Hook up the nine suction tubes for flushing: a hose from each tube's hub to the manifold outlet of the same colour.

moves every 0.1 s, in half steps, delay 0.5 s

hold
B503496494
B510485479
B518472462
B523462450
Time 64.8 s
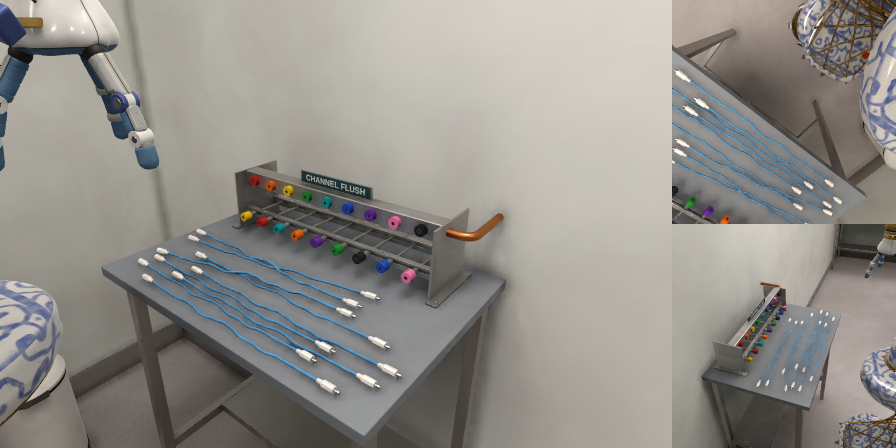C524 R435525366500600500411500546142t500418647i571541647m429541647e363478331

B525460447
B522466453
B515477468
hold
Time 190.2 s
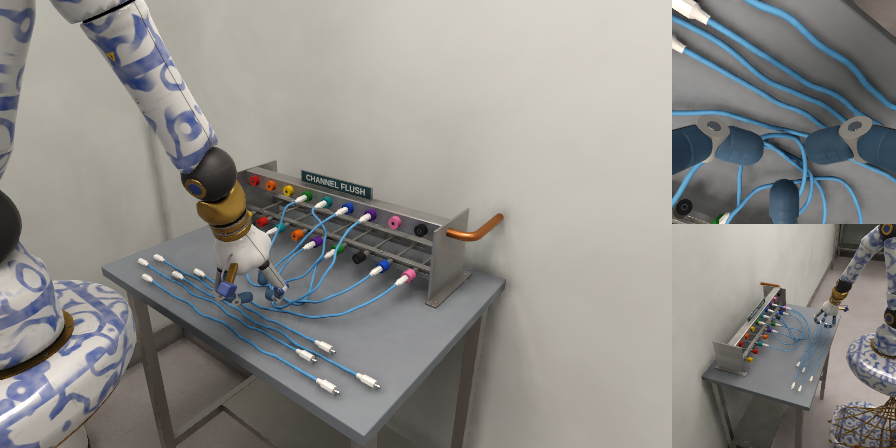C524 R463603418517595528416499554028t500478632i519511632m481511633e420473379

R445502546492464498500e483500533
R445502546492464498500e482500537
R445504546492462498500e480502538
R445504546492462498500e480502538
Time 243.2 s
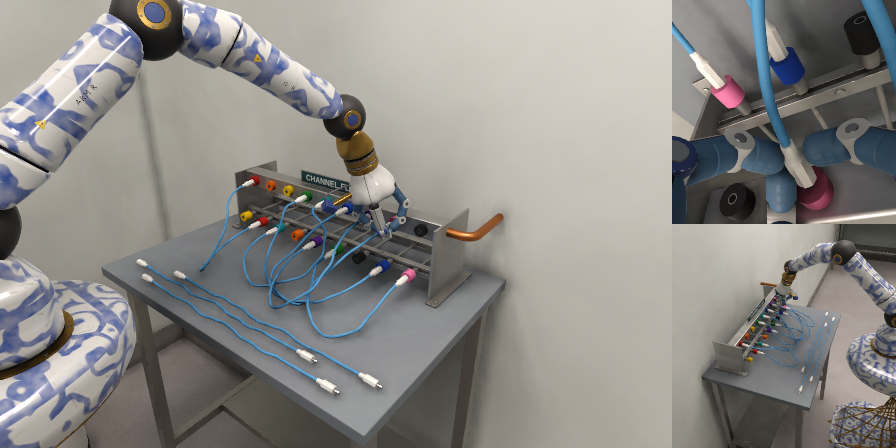C524 R523592456536592513509483598010t500492634i518511633m490504634e435497418

R500498500498496500500
R502496499498494500500t500505497i493495496m509498494
R504494499498494500500t500504498i494496497m507498496
R506494500498496500500t500503498i495496497m506499496
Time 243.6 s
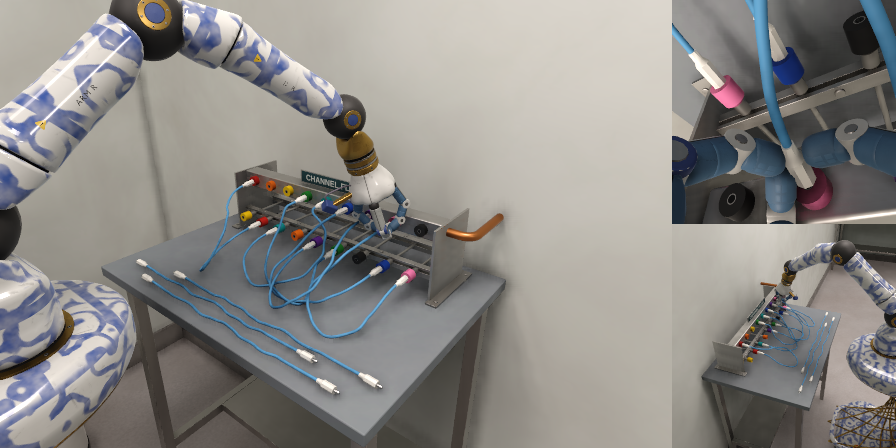C524 R523592456536592513509483598008t500493632i517510632m491503633e435497418

hold
Rt500504498i493496496m507499496
Rt500505497i492496495m507498495
Ri491496495
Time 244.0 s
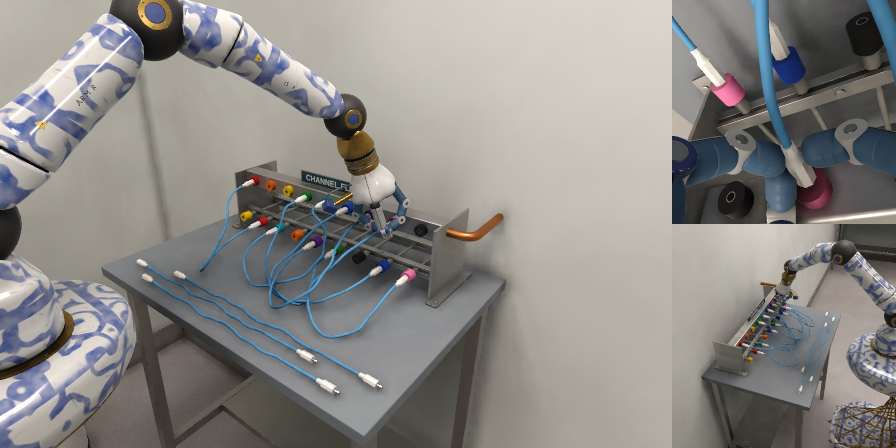C524 R523592456535593513506484598008t500493632i517510632m492503633e435497418

Rt500507495i489495493m510497493
R503500503t500512491i482491487m516493486
R504498507t500517486i476488480m522489478
R507498512
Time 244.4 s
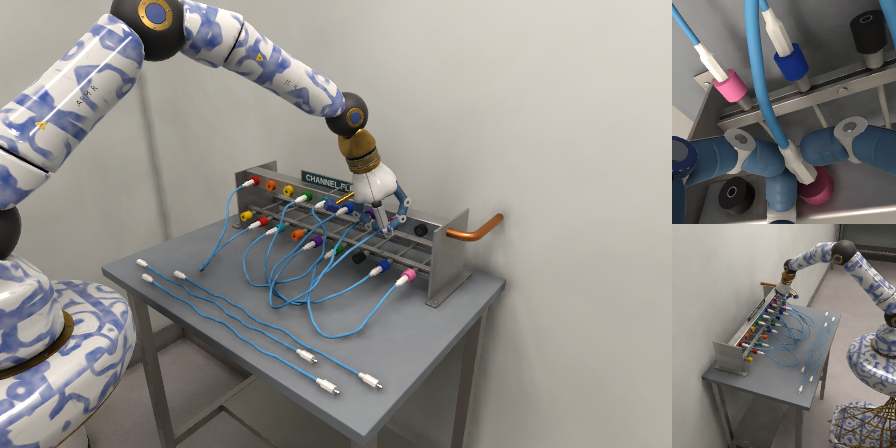C524 R524591456535593513505485599007t500493632i518509632m492503633e436497417

R511498515i477488481m521490479
R512500517t500517487m521490480
R514500520500500498500i477490482m521490478
R512500519
hold
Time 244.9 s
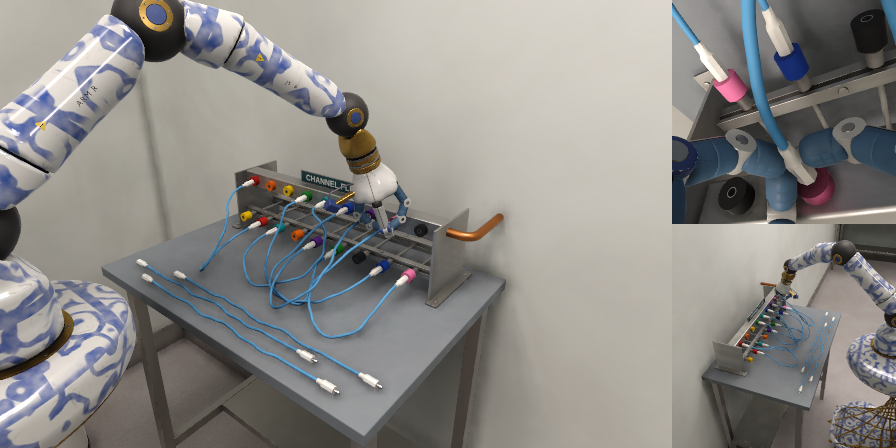C524 R524591456535593513505485599005t500493631i517508631m493502632e436497418

hold
R509502515508498494500t500520484i474489479m523489474
R508504516513498489500t500520483i473488478m524489472
R510502519510500492500
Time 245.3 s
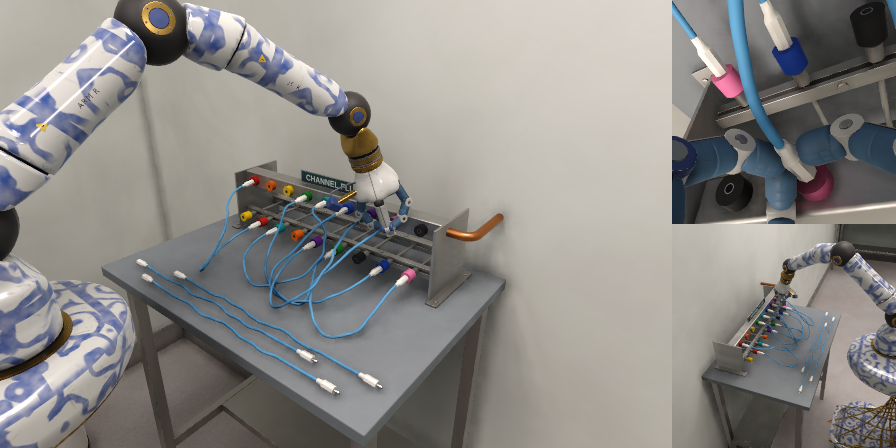C524 R525591457535593512505485599005t500493631i518506630m494501631e437499418

R513500522
R515500524
R516500525
R516500525
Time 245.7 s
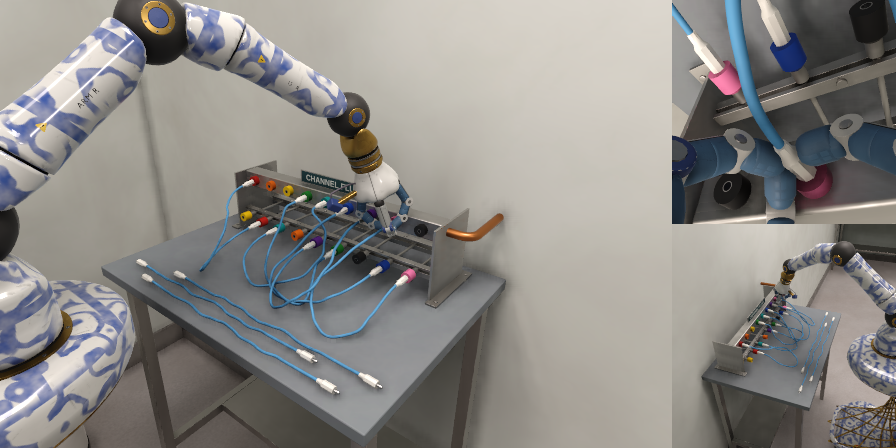C524 R525591457538591515504482598005t500493631i518506630m494501632e436498417

hold
hold
R510500517t500519486i476492483m520492477
R504500509t500516489i480495488m517494483
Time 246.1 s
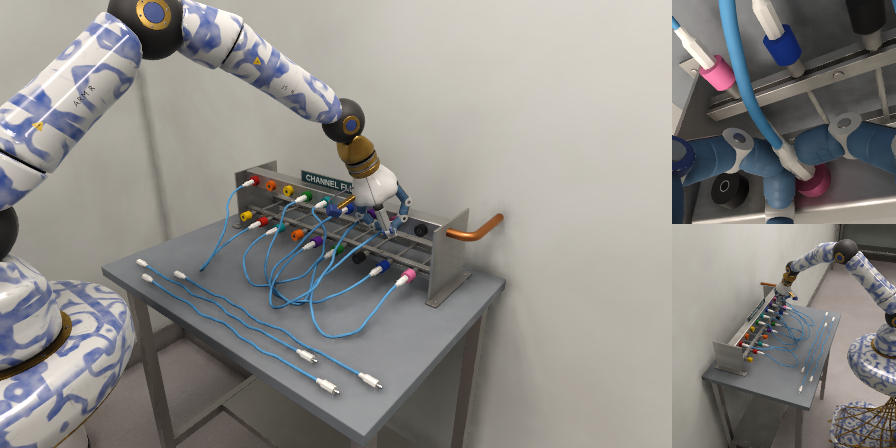C524 R525592458541589519504478597005t500492631i518505630m495500631e436497416

R498502501t500513492i484497491m513496487
R495500497t500511494i486497493m511497490
R494500499t500509495i488497494m510497491
Rt500508496i489496495m509497492
Rt500507496i490495495m509497493
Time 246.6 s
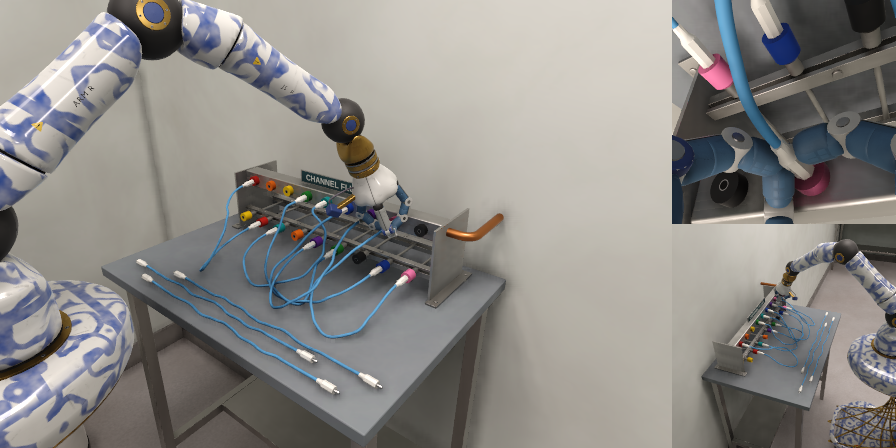C524 R526591458541589519504477597006t500491631i518504630m495499631e436496416

R498500501i491495495m508497493
Rt500505497i493496496m506498495
Rt500502499i497499499m502499498
R496502499t500499500i500499500m500500499
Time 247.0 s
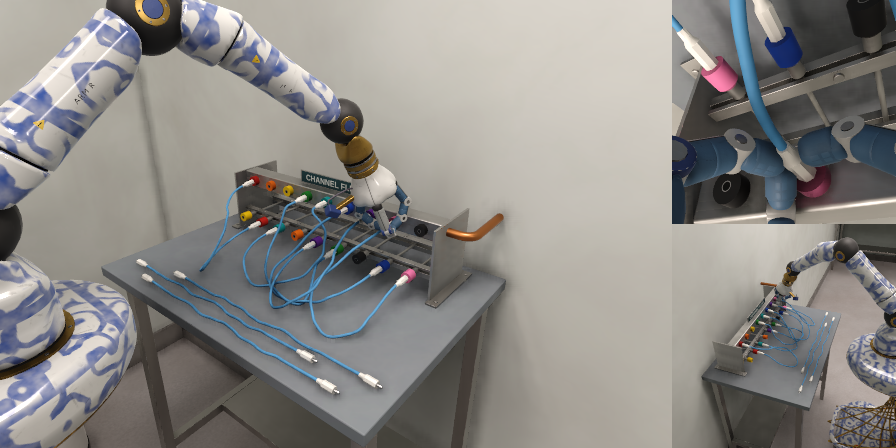C524 R525591457541589519503478597006t500493632i517508631m494502632e436495415

R495502497t500498500i501500500m499500500
R493500494t500498500i502500500m499501500
R494498492t500498499i502501499m499501499e491494502
R492494490t500493500i505503500m495504499
R485484480t500489500i507505500m489509499
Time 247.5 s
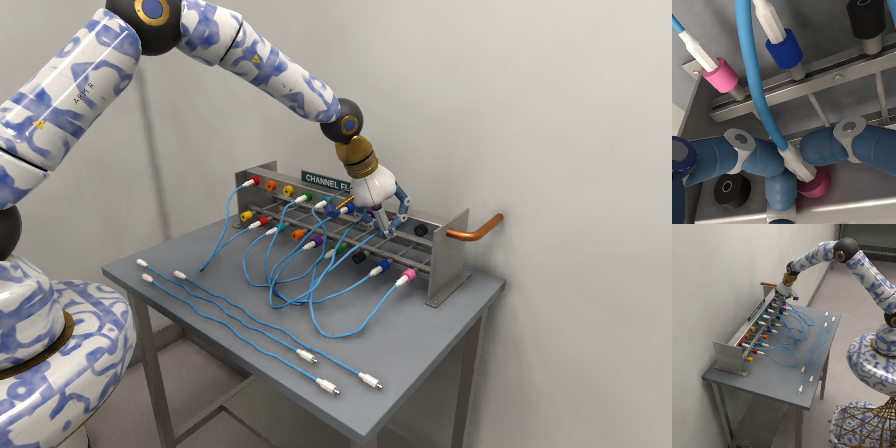C524 R525591457541589519504478597008t500492632i518509632m492502633e435495415

R475472467502504500500t500490501i505504501m491507500
R470472455504516501500i501502501
R471476451505530503500i498500500
R475486452507536504500i497499500m500501500
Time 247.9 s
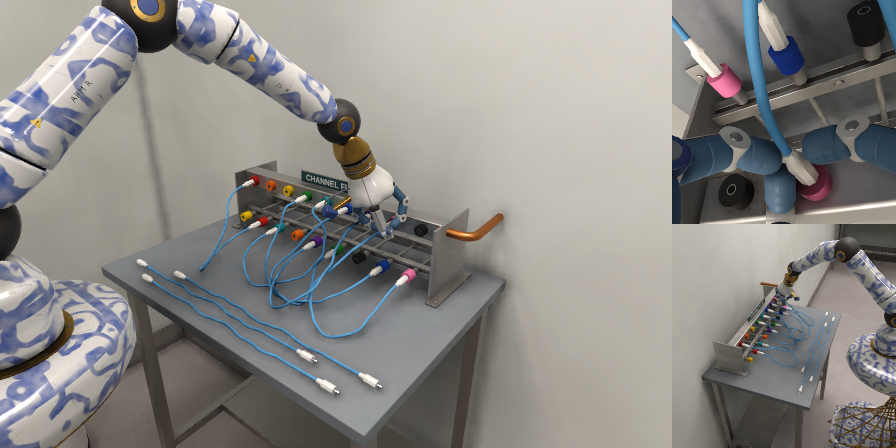C524 R523591456541589519504478597012t500489632i519509632m490503633e434494415

R481494454509538506500i496498500
R485502455509538506500i496498500
R488508456509536506500
R490512456506536508500
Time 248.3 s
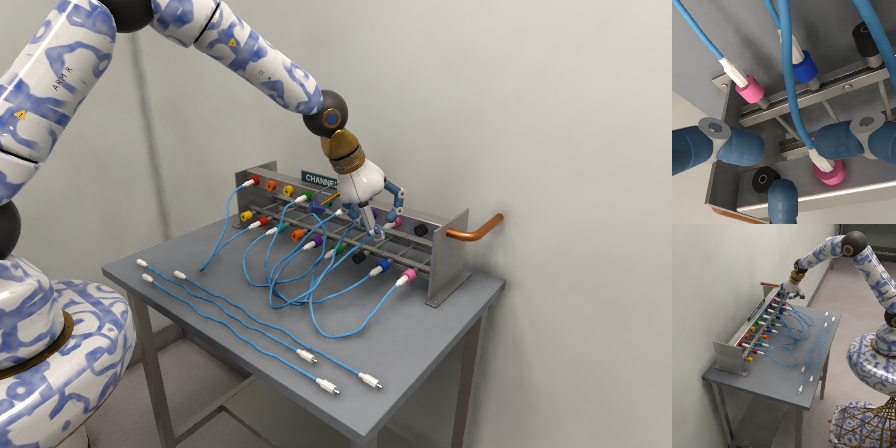C524 R518586448542589518512475596031t500479633i524513632m481510632e429488411

R493516455506536508500
R494522457508538508500
R496522458508538510500
R496524458506536510500
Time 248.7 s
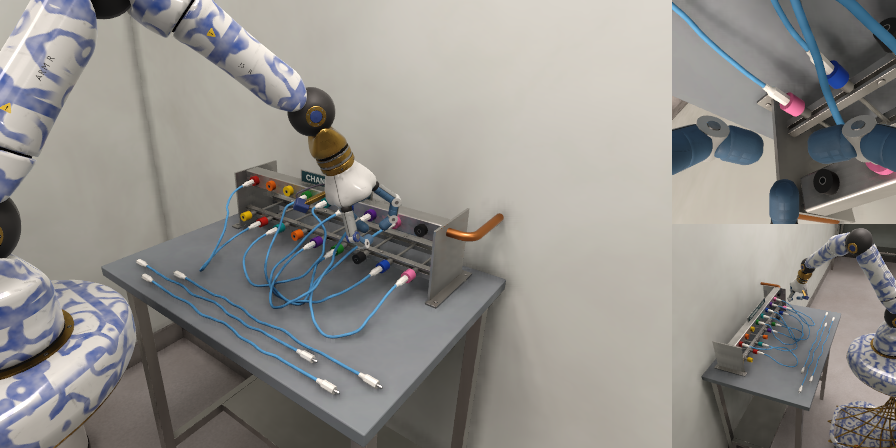C524 R514585438543590512539470587029t500478633i520511632m481511632e424484410

R496524458505536512500
R496524458507536512500
R498524458507534512500
R498524458505536512500e518518511
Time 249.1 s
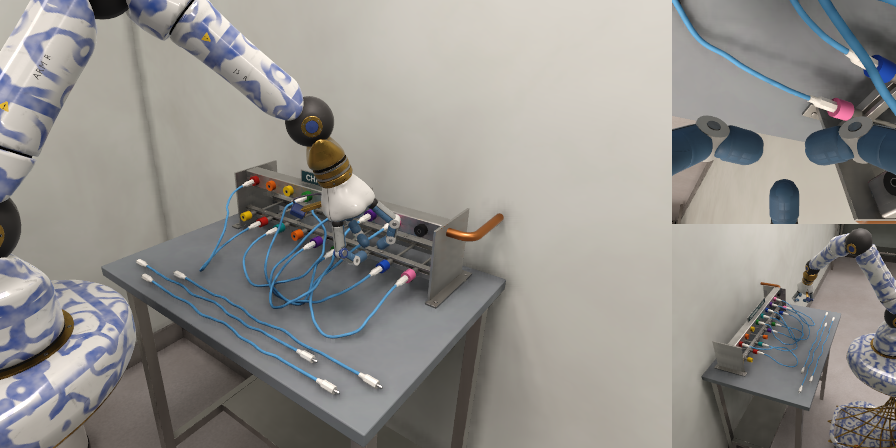C524 R512589428540592506563468571028t500478633i519511632m481511632e423484411

R496522458505536514500e518518511
R496522460507534514500e522518503
R499524456507534514500
R499524456504534516500
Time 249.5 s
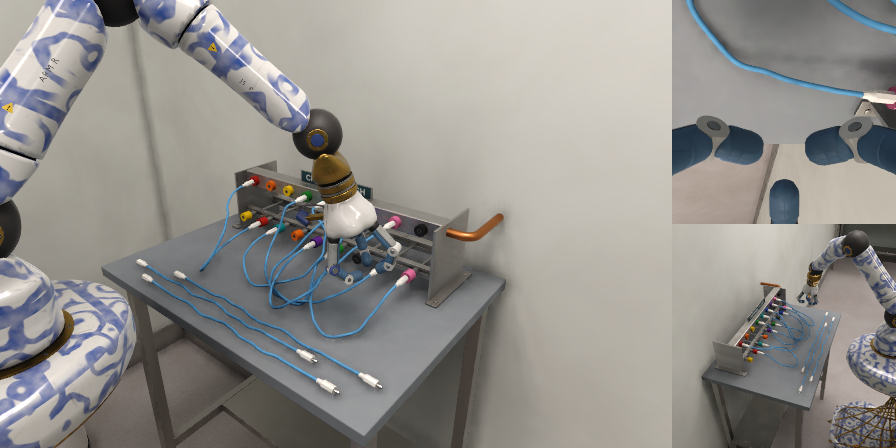C524 R511595419533595501582471549028t500478633i519511632m481511632e426486412

R498524458504534516500
R496524458506534516500
R497524456506534516500
R497526454504534517500
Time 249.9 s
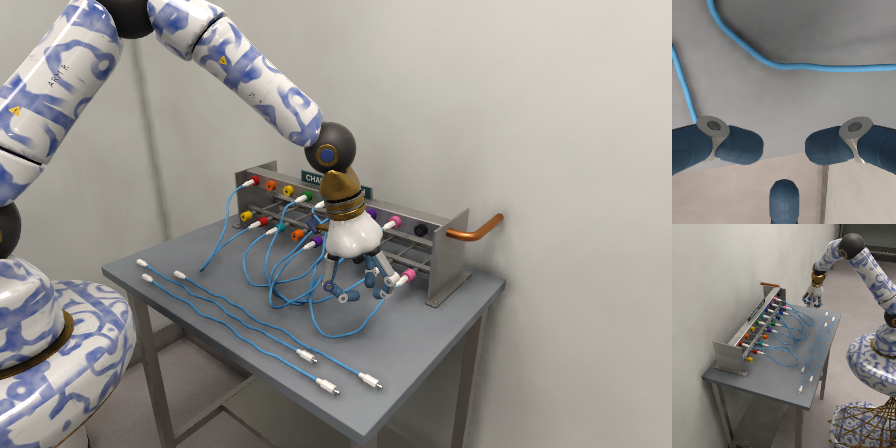C524 R510600409523597499595478524028t500478633i519511632m481511632e430489413

R496530450504532517500
R497530448503520511500
R496528451503510505500
R497518470
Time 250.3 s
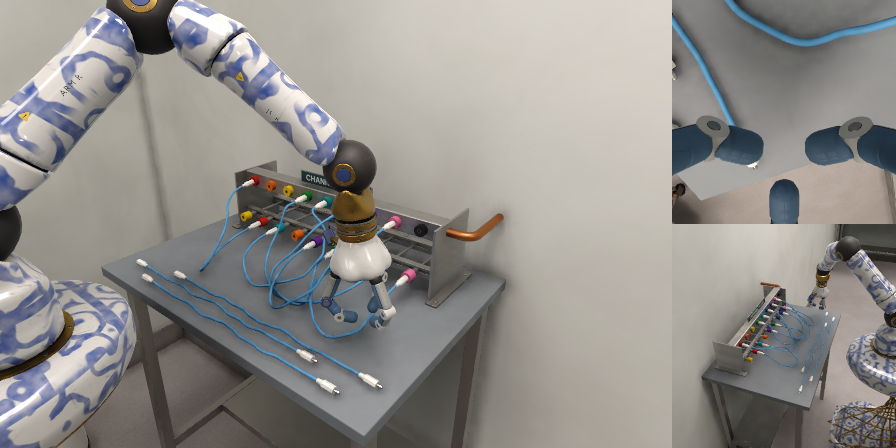C524 R509605400511599498599489498028t500478633i519511632m481511632e437494412

hold
hold
hold
hold
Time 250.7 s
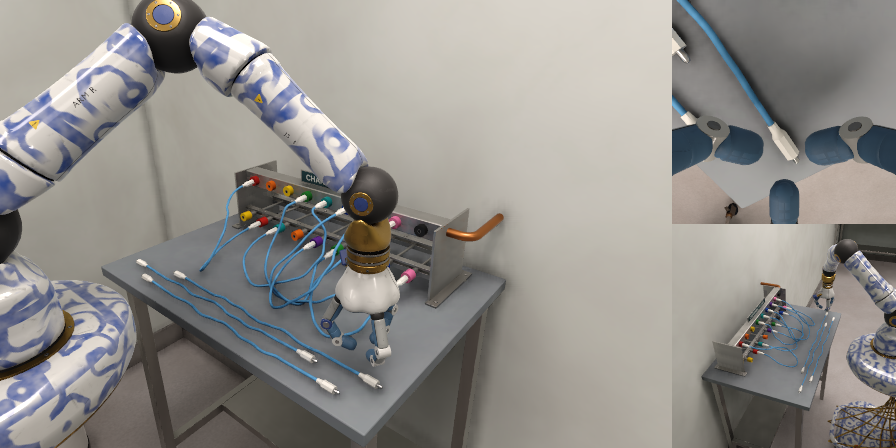C524 R508612389500600500598500479028t500478633i519511632m481511632e445500409

R499514498
R497528497
R497536497
R499538498500498500500
R499532498
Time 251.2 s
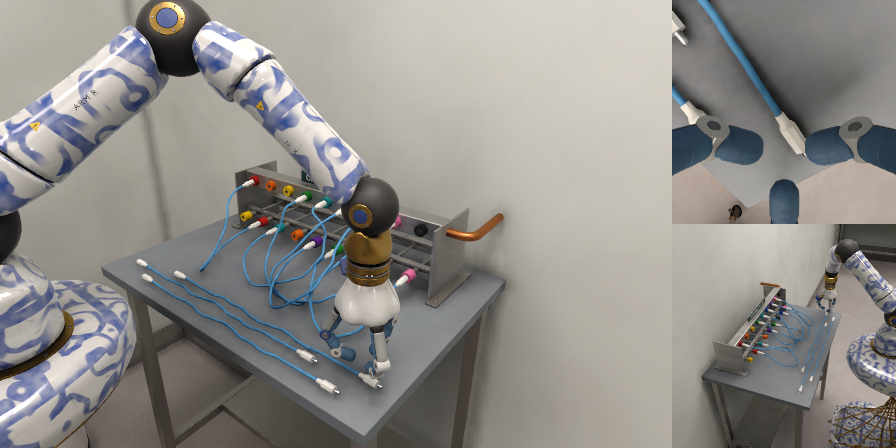C524 R508613387500600500598500478028t500478633i519511632m481511632e447501407

R498522500
R500510500
hold
hold
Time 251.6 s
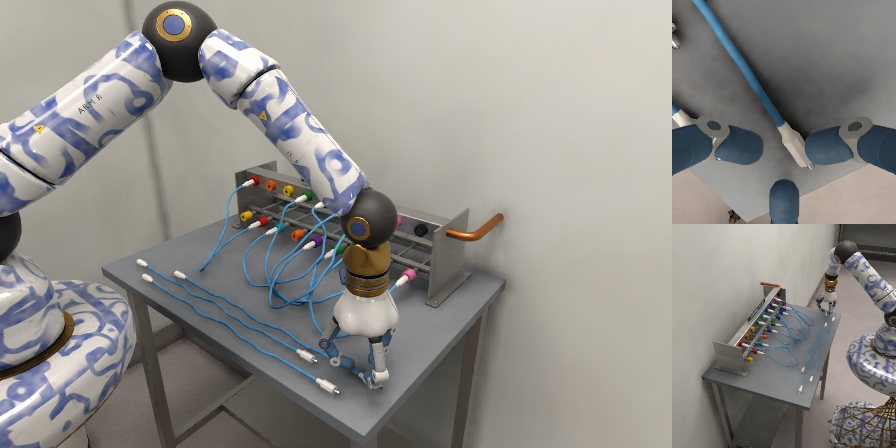C524 R507619386500600500598500478028t500478633i519511632m481511632e449503407

Rt500502500i498499500m502499500
Rt500504500i496498500m504497500
R500500500t500504500
Rt500504500i496498500m504497500
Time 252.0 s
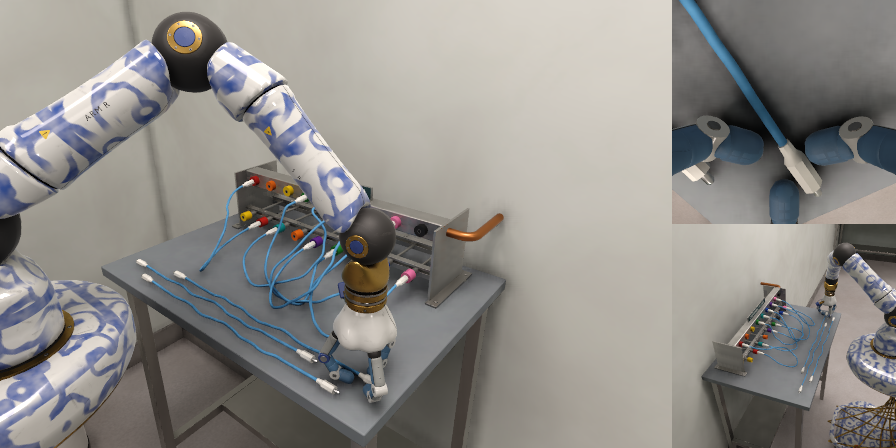C524 R507624386500600500598500479028t500478633i519511632m481511632e451506406

Rt500504500i496498500m504498500
Rt500504500i496498500m504498500
Rt500504500i501500500m500501500
Rt500500499i499499499m501500499
Rt500502498i495497497m504498497
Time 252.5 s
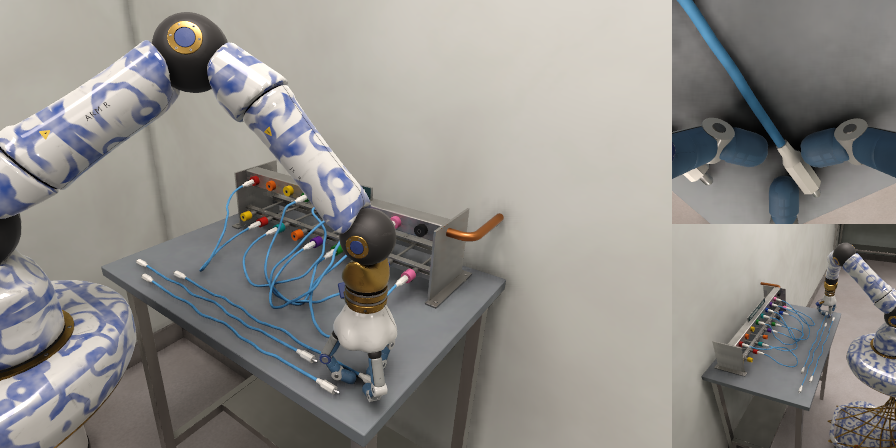C524 R507624386500600500598500479021t500481633i516509632m484509632e451506406

Rt500504497i492496496m507496496
Ri492496495m508496496
Ri493496496
hold
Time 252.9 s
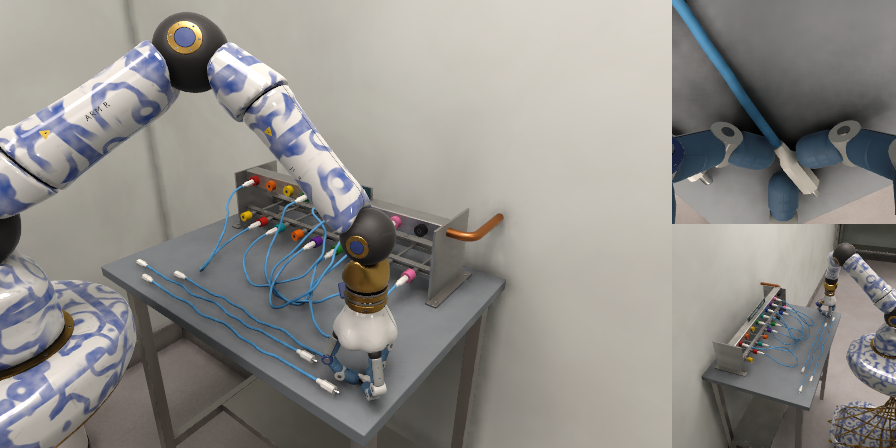C524 R507624386500600500598500479015t500486633i515508633m486508633e451506406

Ri492496496
hold
R500496500t500504498i491496495m506498497
R500480502i491495495m507498497
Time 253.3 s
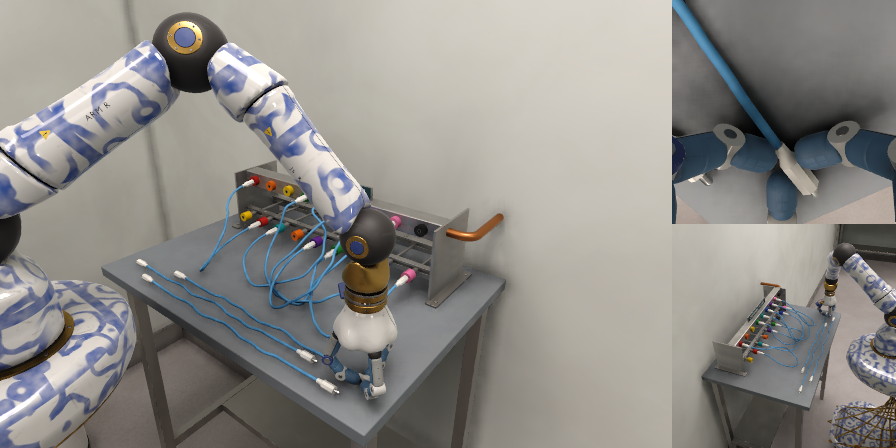C524 R507624386500600500598500479012t500487632i514508632m488505631e452506406

R501460504500496500500m507498496
R504442509500486498500i490495494
R507436514500474494500t500504498m507498496e469462500
R508440517500468492500e469464499
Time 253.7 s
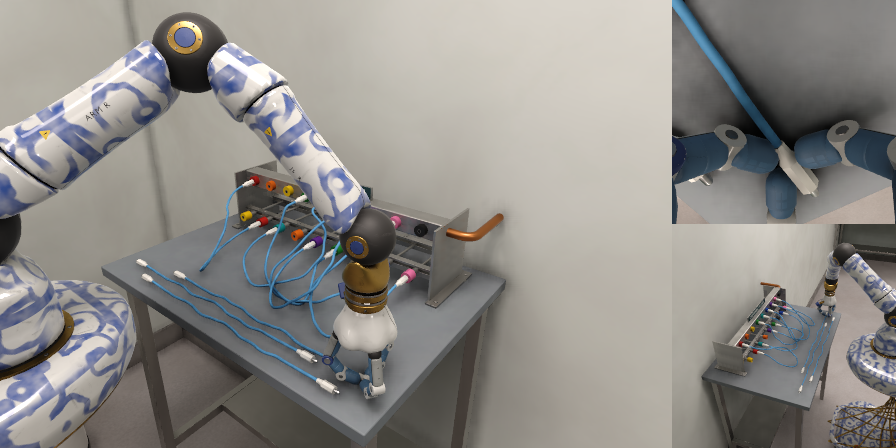C524 R507624386500600500598500479011t500488631i514507633m489505631e452506406

R508446518502464492500e473466491
R509452521502462492500
R510456525500464492500
R513460532500464490500
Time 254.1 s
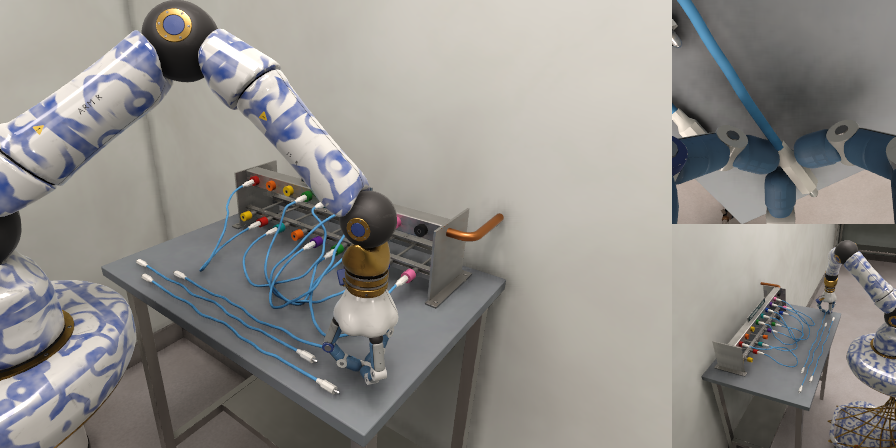C524 R508616387501600500599499483010t500488631i514507633m489504631e448501406

R514464536500464490500
R515470539498464491500t500504498
R516474541498464491500
R516478543499464489500
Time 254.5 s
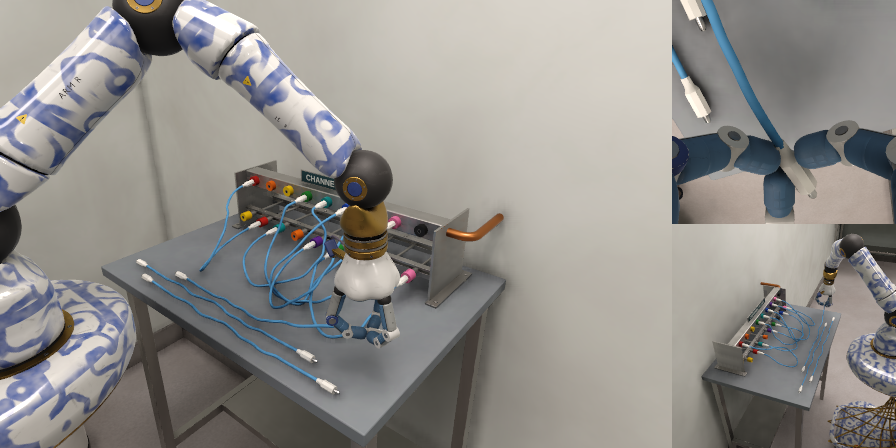C524 R510604391507600502599493510009t500489631i514507633m489503631e442493405

R518478544497464489500m508499496
R517482548497464489500
R517486548497464489500
R517486548497464489500
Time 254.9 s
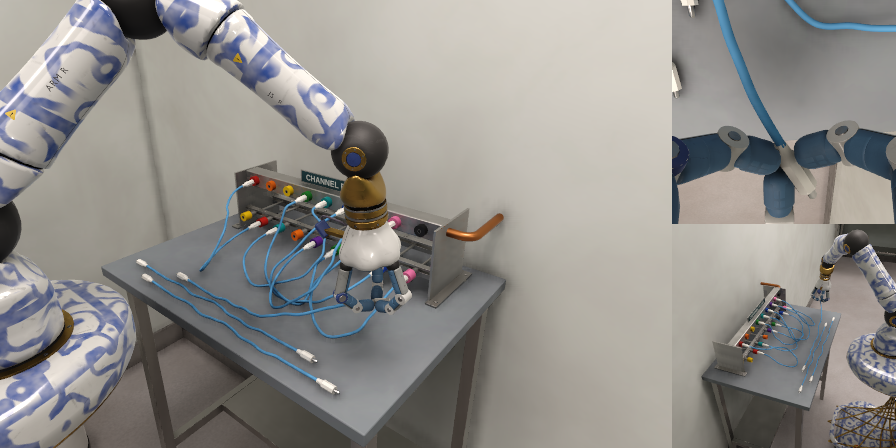C524 R513596399513599504592486536009t500489631i514507633m489503631e438489404

R519486548495464488500
R517490548495464488500
R519492546495464488500
R519494546493464488500
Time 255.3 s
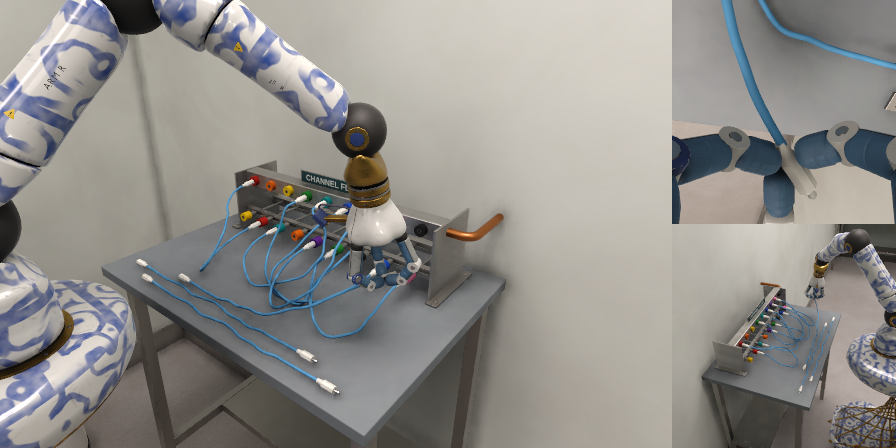C524 R517592409519598506577481560009t500490631i514508633m489503631e436488404

R519496548493466488500
R519500548493466488500
R519506548493466488500
R523518549493468488500
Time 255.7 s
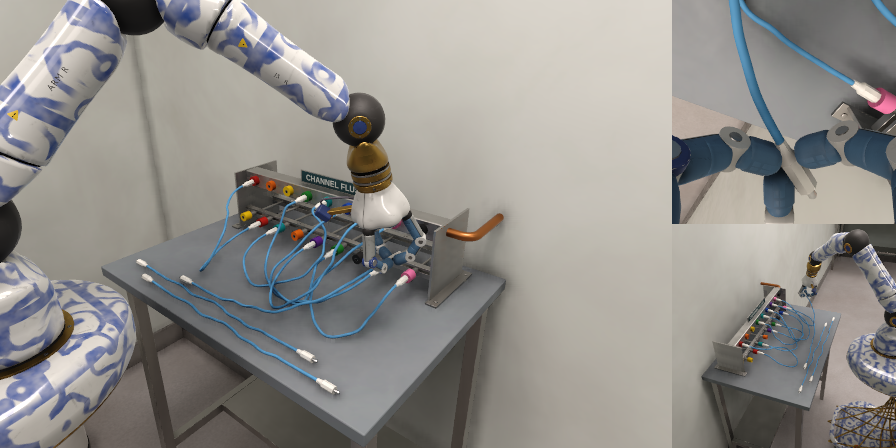C524 R521589420525596509556478580009t500490631i514508633m489503631e435488405

R526526552493470488500
R528524546496480491500
R524518537e515532524
R515508520e508522518
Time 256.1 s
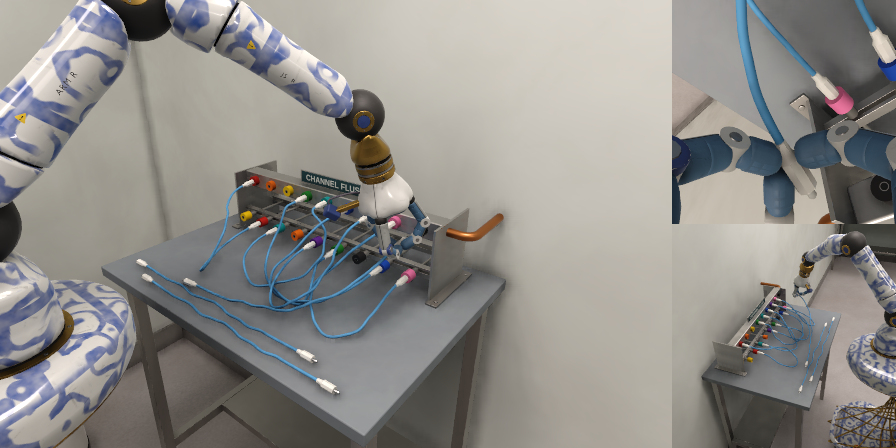C524 R525588430531595511531479593009t500490631i514508633m489503631e436490407

Re502508507
hold
hold
hold
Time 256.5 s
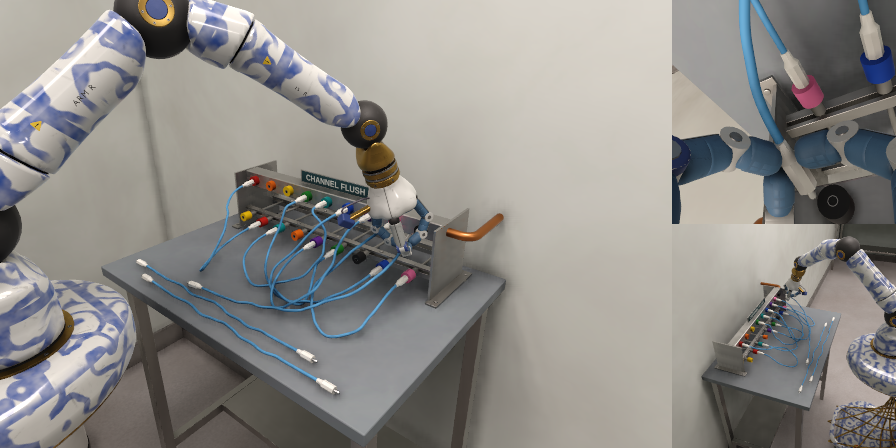C524 R531593441536593513510483598009t500490631i514508633m489503631e440496411

hold
R504500507498500501500
R507500512495500503500
R507500512
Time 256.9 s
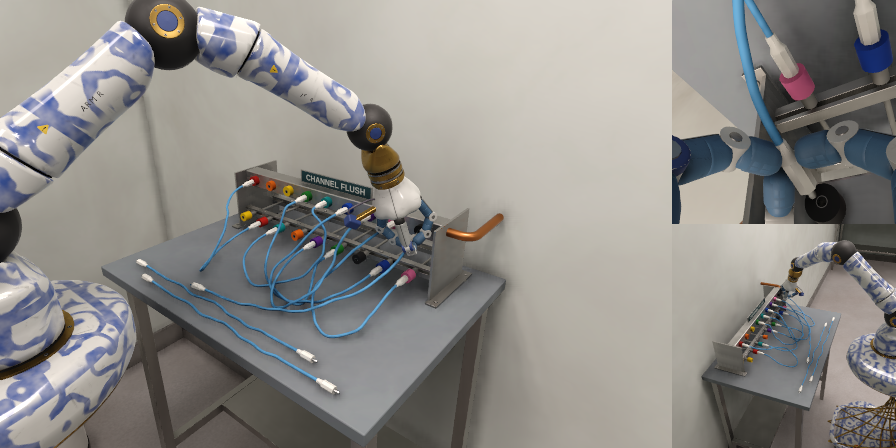C524 R533594443536592513509482598009t500490631i514508633m489503631e441499414

R506500508
R505500505
R505500505
R501494504
R500488502502498499500
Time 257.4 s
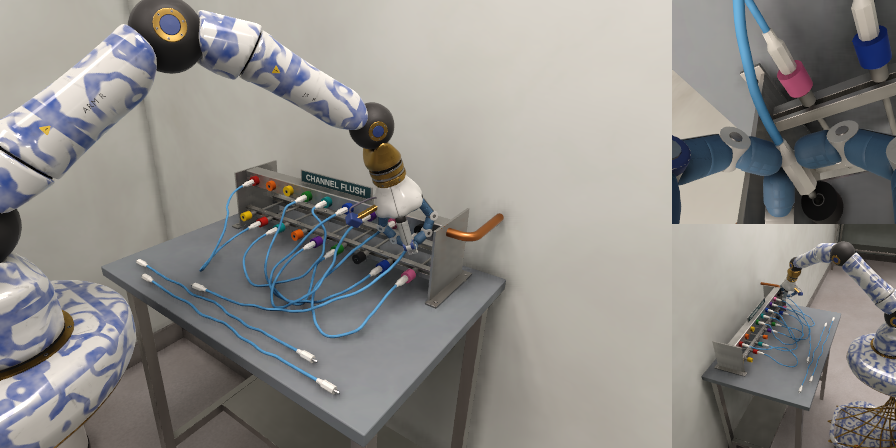C524 R534594445535593512509484598009t500490631i514508633m489503631e442501415

R500486502
R500486502
hold
R501494504
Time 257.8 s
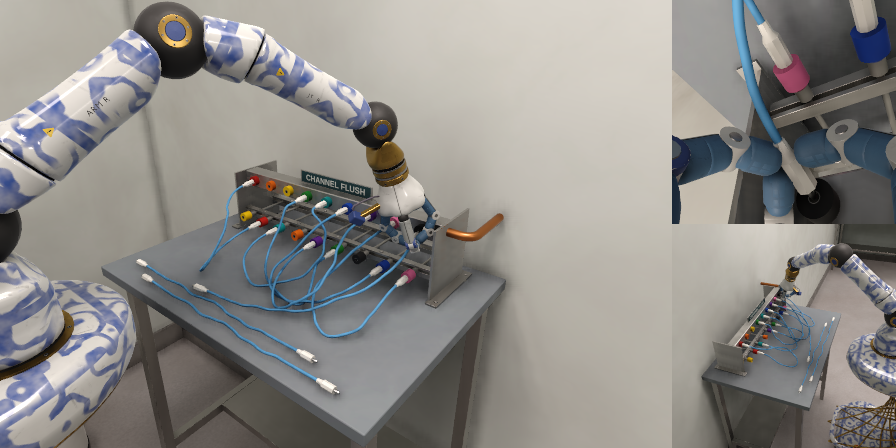C524 R535594446535593511510485598008t500490631i514507633m490502631e443503416

hold
hold
R500494506t500508494i482492488m513497491
R501492511t500514490i475488480m520493483
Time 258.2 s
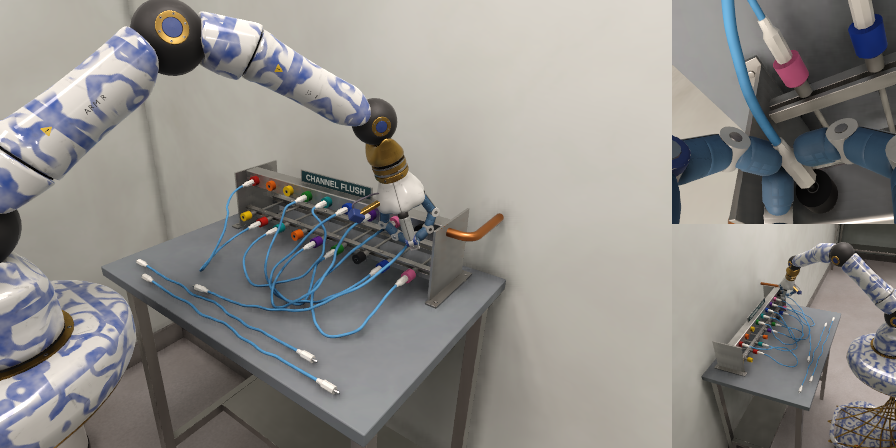C524 R535592446535593512509484598008t500490631i515506633m490501631e442501415

R505494514t500516488i473487476m522492480
R509496515
R511496515i473487477
R512496517t500517487
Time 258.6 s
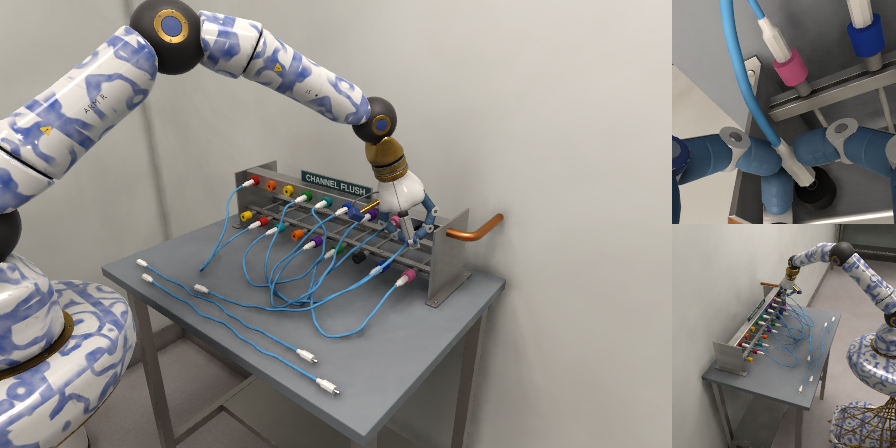C524 R535592446535593512509484598008t500490631i515506633m490501631e442501415

R514496520
R515494522
hold
R511498515
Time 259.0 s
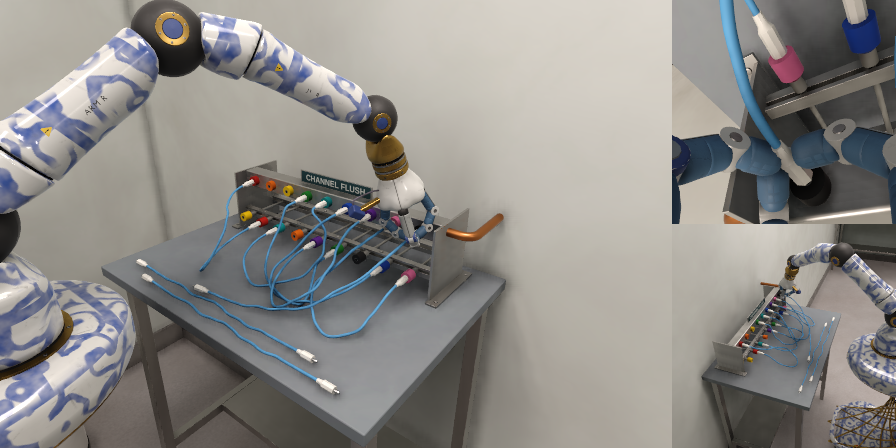C524 R535592447535593512509484598006t500490631i514506632m492498630e442502415

hold
hold
R506498510t500515490i477490482m517497485
R501498504t500512492i480491486m514499489
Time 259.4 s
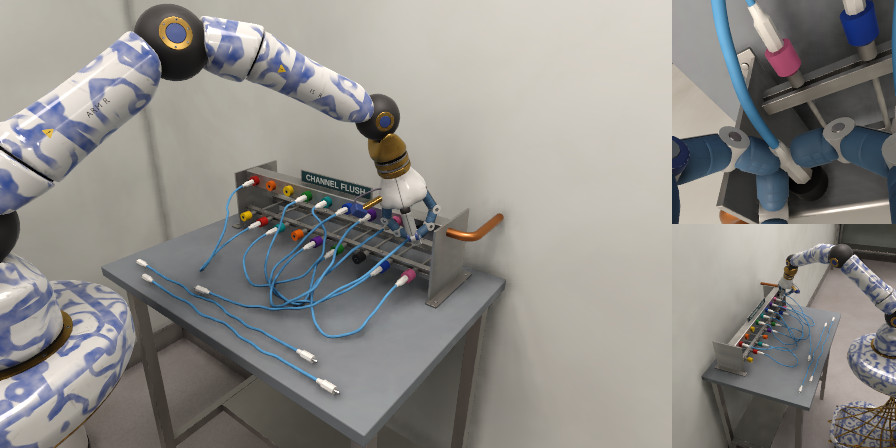C524 R536591448535593512509484598006t500489631i514505632m492497630e443503416

R496498499t500510494i482493489m512500491
R493498494t500509495i484493491m511501493
R493498494t500507495i485493491m510501493
Rt500507496i486492491m510501494
Rt500506496i486492491m509501494
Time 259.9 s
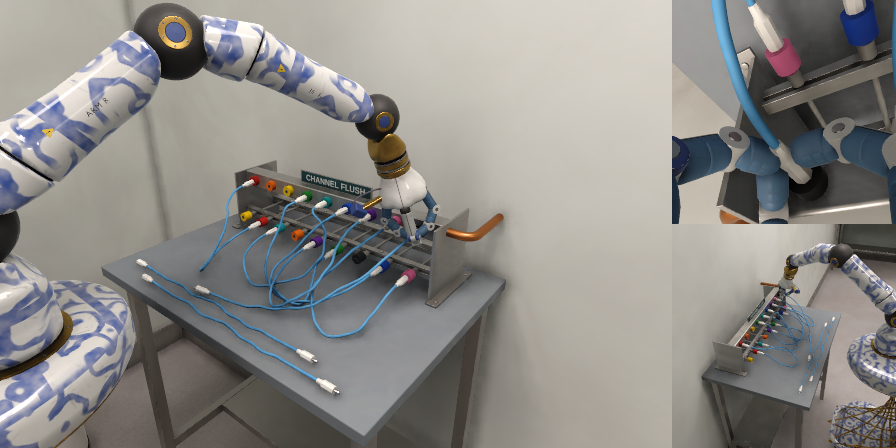C524 R536591448535593512509484598006t500490631i514505632m492497630e443503416

Rt500506497i487492492
Rt500505497i487492492m509501495
Rt500501498i492494494m503501497
R497500495t500493500i500499497m495506499
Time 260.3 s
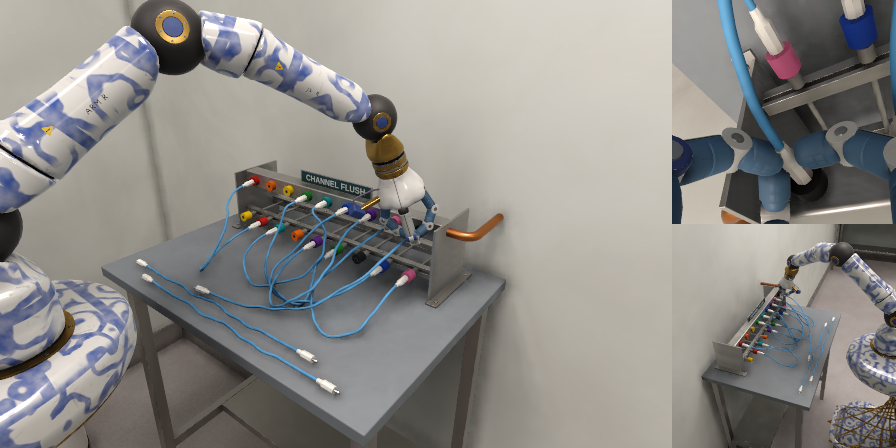C524 R535591448535593513508484598006t500491631i513508634m491499631e442501415

R496500493t500487501i505502498m490509501
R494498492t500487502i506502499m489510502
R494496492t500492501i506503500m493509502
R492494490i503501500m497504500
R484484482t500500499m500502500
R472474472
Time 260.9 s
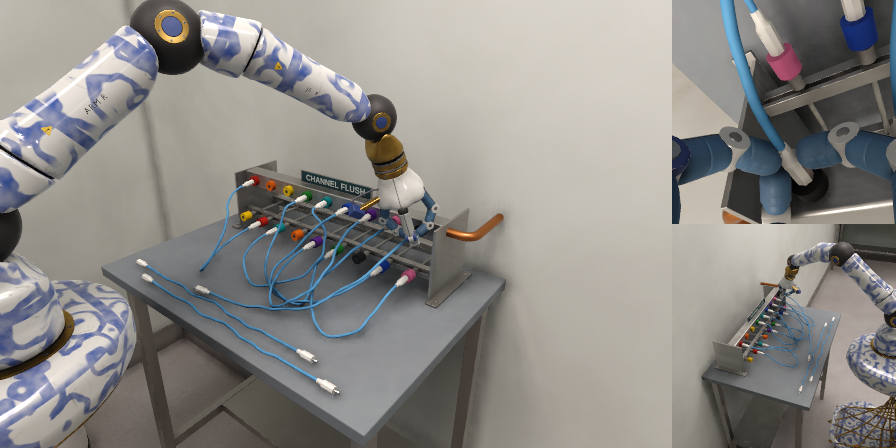C524 R535591447535593512509484598011t500488631i514509633m488502631e442501415

R451466465498494500500t500501500
R431464464496488499500
R410476480494478499500
R401492500492470500500
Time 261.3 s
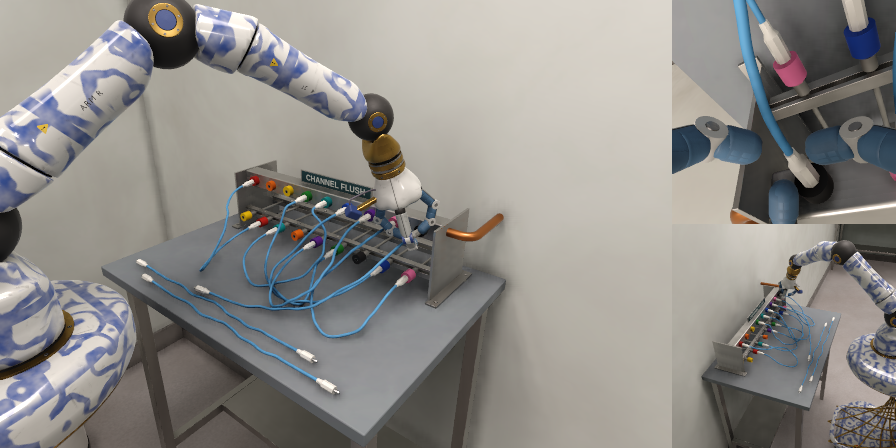C524 R533590445535593512509483598029t500477633i519511632m480511633e441499414

R401508516491468502500
R401518527491466502500
R401520533489466501500
R403520533489466501500
